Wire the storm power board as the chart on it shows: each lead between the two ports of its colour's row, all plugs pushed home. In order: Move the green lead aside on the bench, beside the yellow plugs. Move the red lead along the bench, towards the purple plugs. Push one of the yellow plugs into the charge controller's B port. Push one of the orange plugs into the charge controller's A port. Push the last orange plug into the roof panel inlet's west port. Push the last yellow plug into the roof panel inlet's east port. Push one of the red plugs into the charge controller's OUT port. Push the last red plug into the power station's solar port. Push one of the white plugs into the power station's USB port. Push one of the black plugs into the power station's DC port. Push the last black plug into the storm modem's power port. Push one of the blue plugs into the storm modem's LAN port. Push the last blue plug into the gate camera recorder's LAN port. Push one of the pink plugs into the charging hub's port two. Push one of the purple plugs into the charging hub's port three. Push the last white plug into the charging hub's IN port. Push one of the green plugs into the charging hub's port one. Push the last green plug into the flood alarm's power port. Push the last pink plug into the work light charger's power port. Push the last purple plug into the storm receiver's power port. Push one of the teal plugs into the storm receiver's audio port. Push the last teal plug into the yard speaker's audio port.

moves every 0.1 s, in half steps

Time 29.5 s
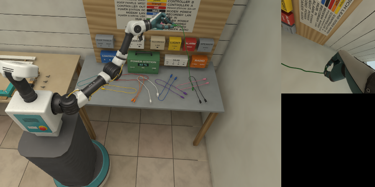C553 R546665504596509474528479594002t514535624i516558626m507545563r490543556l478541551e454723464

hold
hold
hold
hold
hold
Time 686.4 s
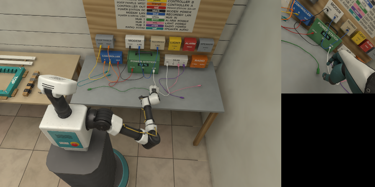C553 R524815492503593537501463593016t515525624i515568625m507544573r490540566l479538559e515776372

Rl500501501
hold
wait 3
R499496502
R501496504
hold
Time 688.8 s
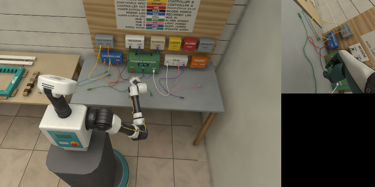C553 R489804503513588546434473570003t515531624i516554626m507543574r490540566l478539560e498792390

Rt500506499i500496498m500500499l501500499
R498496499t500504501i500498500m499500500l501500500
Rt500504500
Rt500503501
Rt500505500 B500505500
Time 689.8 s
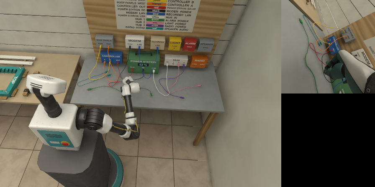C553 R475804504513588546433473570000t515539625i517550625m506543574r490540566l479539559e480793391

Rt500504499i500498500m500500497r500500497 B501562500
B501557500
B500547500
Rt501506499i501496499m500500499r500501499l500501500 B500534500
Rm500500498l500501499 B500519500
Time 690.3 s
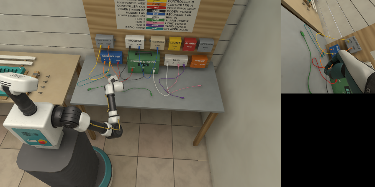C553 R445804506513588546433474570000t515539625i517551625m506543571r490540563l479539556e455792392

Rt501505498r500501498
Rl500500499
Rt500504498m500500499
hold
hold
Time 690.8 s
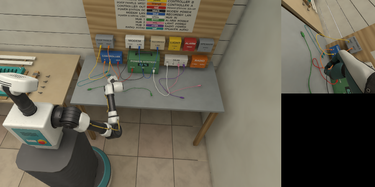C553 R446805505513588546433473570000t515539624i517550625m506543569r490541561l478540555e453792392

hold
hold
Rt501504499i501497499
hold
Ri500497499
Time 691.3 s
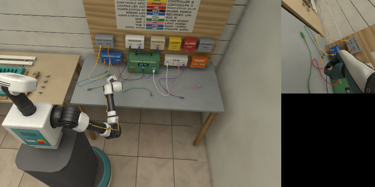C553 R444804505513588546433473570000t515539624i518550625m506543568r490541561l478540555e453792393

Rt500503499i500499500
Rm500500501r500500501
Rt500504498i500498499
R493500504499498498500
R478514517501486491500m500500499r500500499
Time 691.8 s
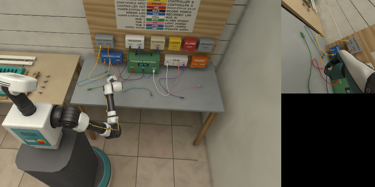C553 R444805506513588546433474569000t515539624i517551625m506543569r490541562l478540555e452792393

R458528534502472485500
R436540549502460479500
R418546561503450476500
R411552563505444475500
R410552561505442475500
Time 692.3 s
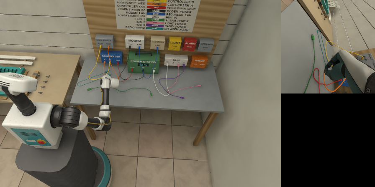C553 R431814517511585551412484545000t515539624i517551625m506543568r490541561l478540555e432798411

R416554555505446475500
R428554545504454480500
R448556529502466487500
R467552514501478491500
R486532502i501497499
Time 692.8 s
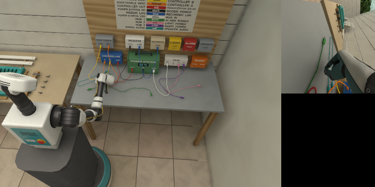C553 R413830529503582557400499506000t515539624i517551625m506543568r490541561l478540555e418794426

R496510499
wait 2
R498496499
R498498499
hold
R498500499
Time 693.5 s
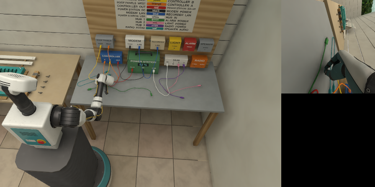C553 R412832529503582557400500505000t515539624i518551625m506543568r490541561l478540555e417794426

R498500499
R498500499
R499500498
hold
R499500498
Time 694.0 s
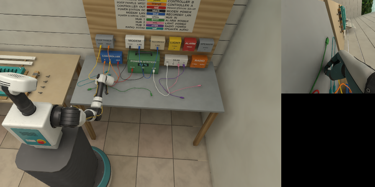C553 R412833529503582557400500505000t515539624i518551625m506543568r490541561l478540555e417794426

R498500499
R498500499
R498496499
hold
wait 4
R496496480
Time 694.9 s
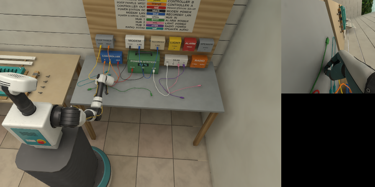C553 R412833529503582557400500505000t515539624i518550625m506543568r490541561l478540555e417794426

R497498463
R498498453
R499498454
R497498455i501494498
R497498457t501510497i502488495
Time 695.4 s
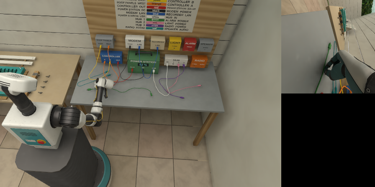C553 R412833520503582557400500506000t515539624i518550625m506543568r490541561l478540555e418799416

R497498457t502512496i502486494m500501498r499501498l500501498
R499500456t502514495i502485493m500500497r500500497
R499502454t502515495i500484493r500501497l501501498
R500502454t502517494i499484492m501500497r500501498l500501498
R500498454t504518494i504482492r500501498l500501498
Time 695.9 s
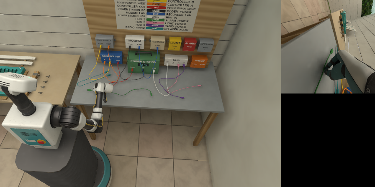C553 R412833508503582557400500506000t513540624i517548625m506544565r490542558l479541553e420803406

R500498454m500501498
R501498456m500501499r500501499
R501498456
R501498456
R500498458
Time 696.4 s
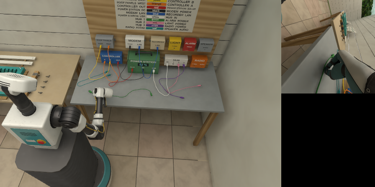C553 R413833497503582557400500505000t512539624i517547624m507545563r490543556l478542551e424805394

R500498473
hold
hold
hold
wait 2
R497498503
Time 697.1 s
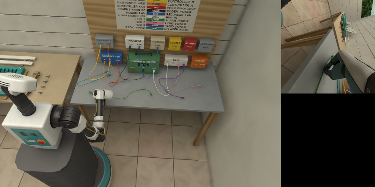C553 R413833494503582557400500505000t512539624i517547624m507545563r490543556l478542551e425805391

R496496520501500498500
R495490537
R497474532
R498460513
R498450501
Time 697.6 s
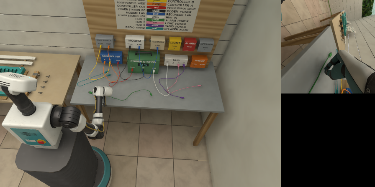C553 R413830499504582557400501505000t512539624i517547624m507545563r490543556l478542551e424805397

R498446499
R498448499t503509497i501495498
R498452499t503504499i501499500
R498468499t502502499i500502500m500499503r500499503l501499502
Rt502503499i501498499m500499504l501499503
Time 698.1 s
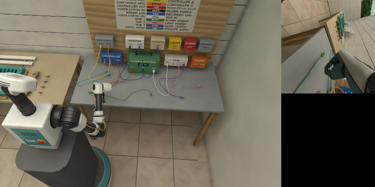C553 R413818499504582558400501505000t513539624i518550625m507545564r490543557l478542552e426803400

Rm500499504r500499503l501499503
Ri501497499
hold
R487488506500494500500t501501499i500499500m500500501r500499501
R469474514498484501500t501494500i499507501m500500503r500500502l500500502
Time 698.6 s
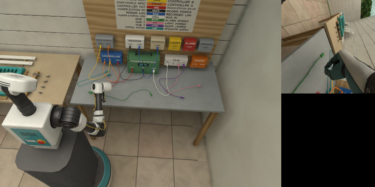C553 R411817500502582558400501503000t513539624i518551625m507544568r490541560l479541555e425803400

R446470527496474499500t501487500i498516501m500500506r499501503
R423480536494462500500t501486501i497520501m499500506r499501504
R410492540494456500500i498513500r500500502l500500502
R409494538494456500500r500500502
R420494531496460499500r500499501
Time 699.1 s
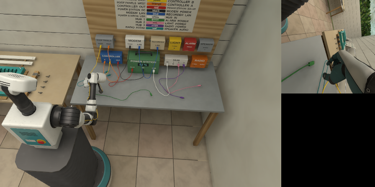C553 R393814508486584552404500473016t514525624i516569626m506544574r490542564l479540558e410798420

R431492521496466501500l500499501
R451494511498476501500r500499501
R476494503498488501500r500499501
R494496500t501501500l501500501
Rl501500501
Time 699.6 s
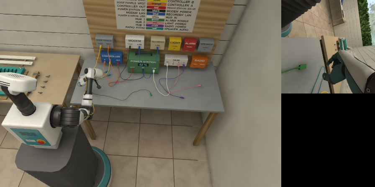C553 R383813511476585547410499456017t514524625i516569626m506544574r490541566l478539559e403793428

hold
hold
B499496502
B498490505
B497482509
B496474513
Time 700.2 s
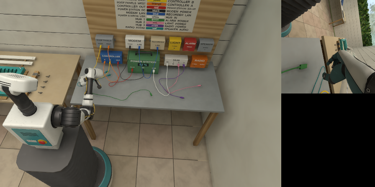C553 R384813511476585547410499456016t515525625i516569626m506544574r490540566l479539559e406793428

B494467517
B493461520
B492455522
B492451524
B492448527
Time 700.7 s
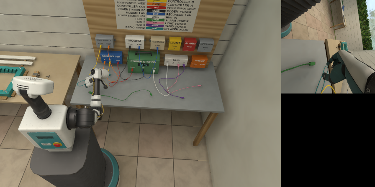C553 R396813507473585545414499449016t515525625i516569626m506544574r490540566l479539559e423793427

B492447528
B491445528
B491446527
B491448526
B492450525
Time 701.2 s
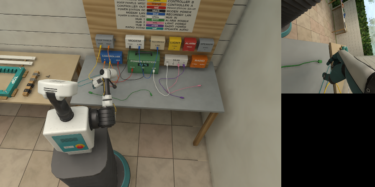C553 R411813505468585542419499441016t515525625i516569626m506544574r490540566l479539559e445793427

B492454523
B493459521
B494465518
B495472514
B496480510
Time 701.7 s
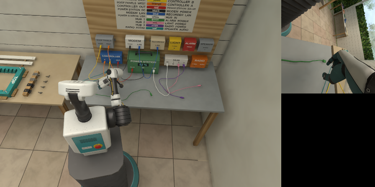C553 R421813505465585539424499436016t515525625i516569626m506544574r490540566l479539559e460793429

B498487507
hold
hold
hold
hold
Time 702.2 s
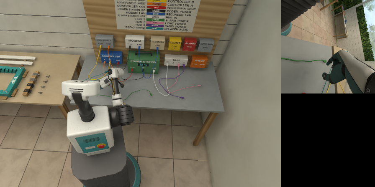C553 R422813505465585539424499435016t515525625i516569626m506544574r490540566l479539559e463793430

hold
hold
hold
hold
hold
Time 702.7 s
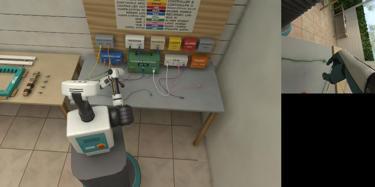C553 R423813505465585539424499435016t515525625i516569626m506544574r490540566l479539559e463793430

R478500507500492500500
R456502514498484498500
R435502518498476498500
R425502517498470498500
R416498509500464500500
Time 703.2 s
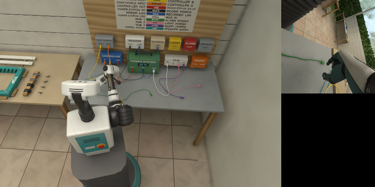C553 R411815508460586532435498424016t515525625i516569626m506544574r490540566l479539559e455785437

R414496501500460500500
R424500491500464498500
R439510484498470498500
R459524481498480498500
R475530485500486500500
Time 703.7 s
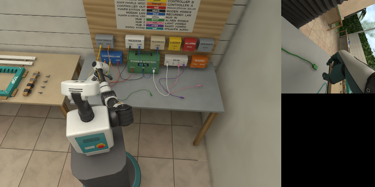C553 R394817506454587518459497409016t515525625i516569626m506544574r490540566l479539559e444770445

R490522490
hold
R498498498
hold
hold
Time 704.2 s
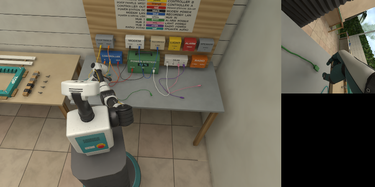C553 R393821505453586517461498408016t515525625i516569626m506544574r490540566l479539559e443769446

hold
R500504496502502506500
R502512496506502514500
R504520494509502518500
R504518496509504520500
R502520494509504520500
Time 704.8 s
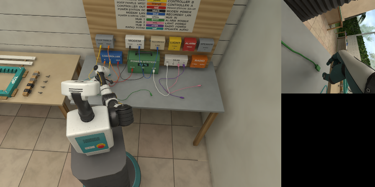C553 R393823505446581521461498408016t515525625i516569626m506544574r490540566l479539559e446776442

R502522496509502520500
R502522496509500520500
R502522498509500520500
R502526496509500520500
R502530496509500518500
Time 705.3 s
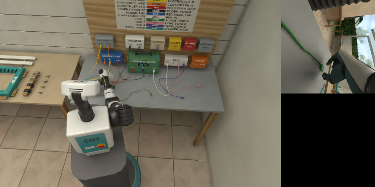C553 R393830505432567528460497409016t515525625i516569626m506544574r490540566l479539559e451782439

R502528496
R498520498502500504500
hold
R500504496
hold
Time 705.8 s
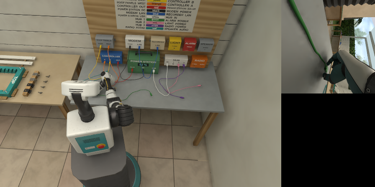C553 R393834505428563530460498408016t513525624i515569626m506544574r490540566l479539559e453782440

Rt502505500i500494500
hold
R498504498t502506500i501493500
R498504498t502506500i501491499
Rt502505500i502490499
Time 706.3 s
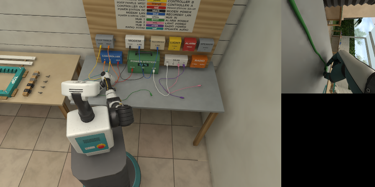C553 R393834504428563530460497408010t513530625i515566627m506543574r490540566l479539559e453782440

Rt502505500i502490499
Rt501506500i501490499
Ri501489499
Rt502504498i502491497
Rt502510496i502485494m500500498r500500498l500500498
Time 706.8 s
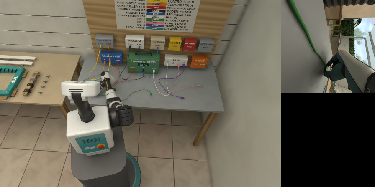C553 R393834504428563529460497408004t514533625i515562627m506544574r490540566l479539559e453782440

Rt503517494i504479492m501500497r500500497
Rt503518494i504478492l501500497
Rm500500497r500500497
Rm500500497r500500497l501500498
Rm500500497l500500498
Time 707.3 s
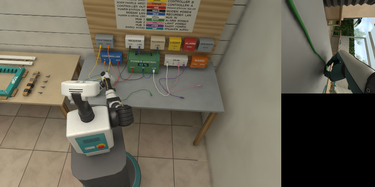C553 R393834504428563529460497408003t514535624i515561627m506544570r490540562l479540556e453782440

Rm500500497r500500497l500500498
hold
Rm500500497r500501497l500501498
R502504500
R502496500t502516495m500500497r500501498l500501498
R502486500
R496478500m500501497r500501498l500501499
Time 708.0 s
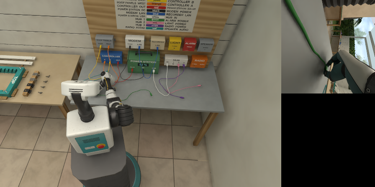C553 R393833505428563529460497409003t514534624i516560626m507544565r490541557l478541552e453782440

R488470500t502512496i502485495l500501499
R482464503t502508498i501490497r500501499
R478462505r499501500
R484472505
Rt501510497m500500501
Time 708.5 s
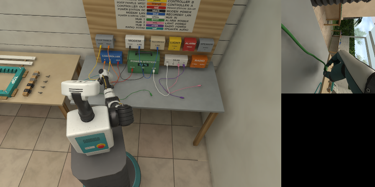C553 R390826506429563530460497408005t515532625i516560626m507545563r490542556l478542551e451781440

hold
R500498498
hold
R504486498
R512464498500502502500
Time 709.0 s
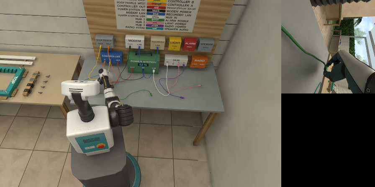C553 R390825506429563530460497409005t515533625i516560626m507545564r489542556l478542551e451781440

R530448491498504502500
R547444484498508504500
R565450474498510502500t501512497i501488496
R577456461500514502500t502513496i502486495m500500499
R582462453500516502500t502515495i502485494
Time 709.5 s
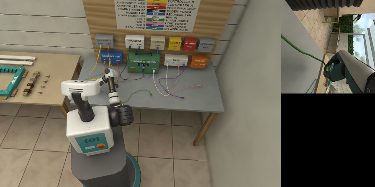C553 R403813502430562535453496412004t514533625i515559626m507545563r489542556l478542551e459791431

R588466445500520502500t502517494i503483494
R590466437500522500500t502519494i503482494
R592466429502522498500i503481493
R586464429502520498500r500501499
R578466431500520496500
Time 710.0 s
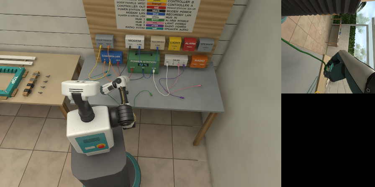C553 R426805487438562548438498422004t514533624i515560626m507545563r489543556l478542551e482803414

R562470438500516496500
R546474444500512496500
R529480461500508498500
R511488480t502516495i503483494
Rt502510497i502489496
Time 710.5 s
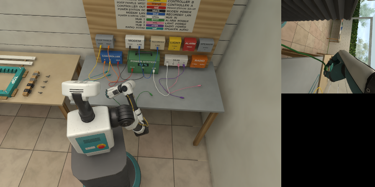C553 R438800476445564554430500429004t514533624i515559626m507545563r490543556l478542551e501803403

R496498500t502509497i502490497
hold
Rt501510497m500500501r500500501
Ri501490497
hold
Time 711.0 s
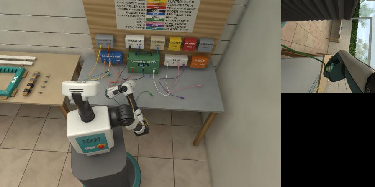C553 R437800476445564553430499429004t515533624i516560626m507545563r490543556l478542551e501803403

hold
B503495497
B508487493
B514476487
R506502506498500500500 B519466481
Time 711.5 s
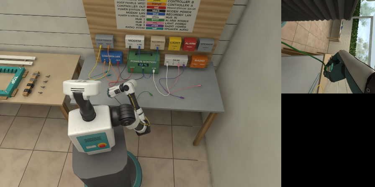C553 R441799478446564554429500429004t515533624i516560626m507545563r490543557l478542551e507802406

B524457476
B528449472
B531443469
B533439467
B534439466
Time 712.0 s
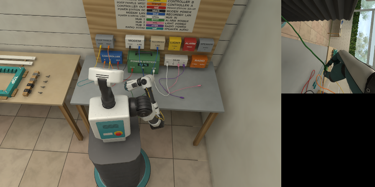C553 R477800497452564559422499437004t515533624i516560626m507545563r490543557l478542551e533802417

B534439466
B532441467
B529446471
B526453474
B522461478
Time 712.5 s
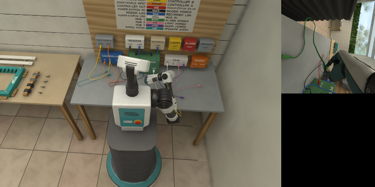C553 R517800512458564564416499446004t515533624i516560626m507545563r490543557l478542551e562803427

B517470483
R493496498 B512480489
B506491495
hold
hold
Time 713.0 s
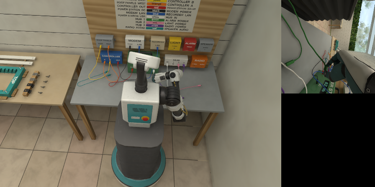C553 R529800517460564566414499449004t515533624i516560626m507545563r490543557l478542551e571803430

hold
hold
hold
hold
hold
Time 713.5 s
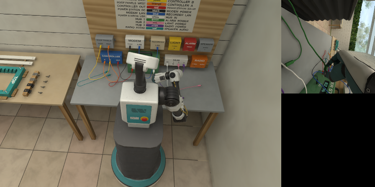C553 R529800516461564566414499449004t515533624i516560626m507545563r490543557l478542551e572803430

hold
hold
hold
hold
hold
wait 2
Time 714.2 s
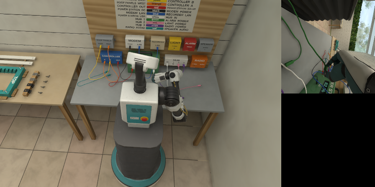C553 R529800516461564566414499449004t515533624i516560626m507545563r490543557l478542551e572803430

R517500495497504497500
R541502491496508495500
R565502488494510494500
R581502490491512492500
R595502504491518490500
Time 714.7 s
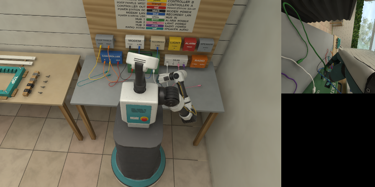C553 R541801514468569565411501455004t515533624i516560626m507545564r490543557l478542551e590794424

R603502523491524492500
R598498554499528496500
R587496580504530501500
R572500599511530507500t500511497i502489497
R560510607514530510500t500512497i502487496
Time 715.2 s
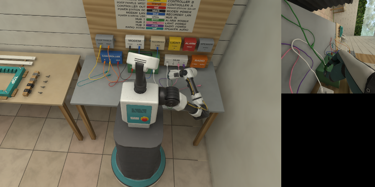C553 R565801529484569570403501477004t514533624i516560626m507545564r490543557l478542551e603783427

R550524608514530510500t501514496i503485495m500500499r500500499
R546536607511528507500t502515495i503483494
R533538601507522504500t502517494i503482493
R520536592505514503500t502519494i502481493
R505526578
